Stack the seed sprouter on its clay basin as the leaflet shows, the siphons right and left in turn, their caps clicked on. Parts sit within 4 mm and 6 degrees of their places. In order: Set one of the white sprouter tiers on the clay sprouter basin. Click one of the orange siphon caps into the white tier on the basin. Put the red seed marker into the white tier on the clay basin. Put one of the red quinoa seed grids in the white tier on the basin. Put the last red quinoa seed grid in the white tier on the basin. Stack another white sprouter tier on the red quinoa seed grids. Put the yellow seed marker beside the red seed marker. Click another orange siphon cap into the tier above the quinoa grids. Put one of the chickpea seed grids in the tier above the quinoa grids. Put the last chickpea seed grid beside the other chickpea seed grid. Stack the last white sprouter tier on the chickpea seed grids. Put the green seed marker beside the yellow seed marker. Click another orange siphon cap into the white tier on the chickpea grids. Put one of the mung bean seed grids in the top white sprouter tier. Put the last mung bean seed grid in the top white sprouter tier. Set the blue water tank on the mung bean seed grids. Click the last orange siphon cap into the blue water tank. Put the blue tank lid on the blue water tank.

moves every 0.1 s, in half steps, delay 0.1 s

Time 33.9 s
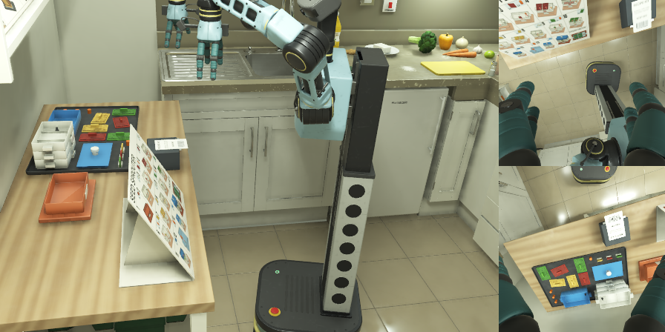C529 R443628702500600500491500400111t519408615i519592615m481592615r481408615e511604716 L478616597500600500509500600112t519566631i519434631m481434631r481566631e541590564

R566556597498494500500t500511507i500489506m500489506r500511506e564466672 L562564486500506500500
R579566618498492502500t500511506i500490506m500490506r500510506e571490685 L575578482500506500500
R587574625498490502500t500508505i500489507m500489507r500511507e577512676 L577586481500506500500
R586578629500488502500t500506504i500495504m500495504r500505504e578536664 L580588479500506500500
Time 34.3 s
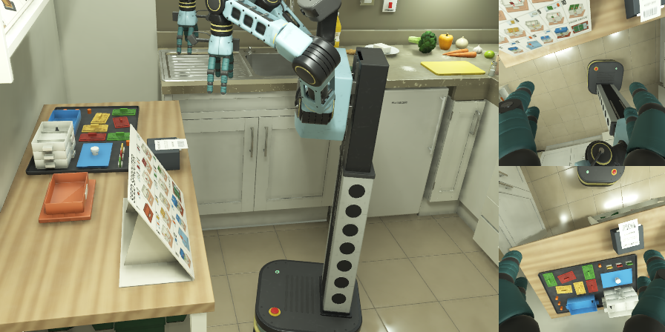C529 R452637717500600500493500400111t519424625i519578624m481578624r481422624e521597739 L487626595500600500511500599112t519566631i519434631m481434631r481566631e546595556

R588580630500488500500t500503502i500495503m500495503r500505503e579552648 L578588477500506500500
R586582631500490498500i500495502m500495502r500505502e579574638 L580588475500508498500e535592436
R588582634500490498500t500510504i500482506m500482506r500518506 L578586477498508498500e539590447
R587584636500492498500t500504502i500493503m500493503r500507503e584596612 L567574483e538572463
